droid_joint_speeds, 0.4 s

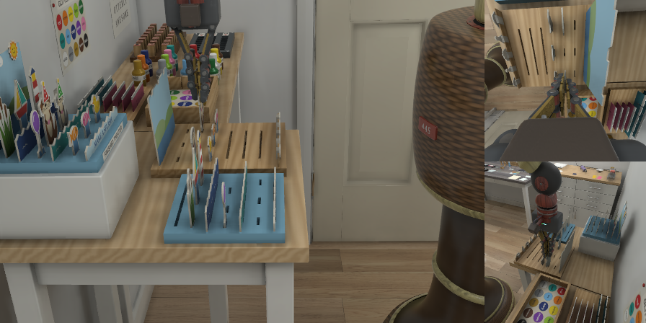R joints 11 25 31 86 0 39 -82, 616 -108 899, -1 0 -100, 95 -32 -1, 1. Torso joints 250. Camera 808 943 1261, -22 -87 -43, -96 26 -4

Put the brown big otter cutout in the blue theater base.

[-0.28, -0.14, -0.07, 0.04, 0.00, 0.17, 0.28, 1.00, 0.000]
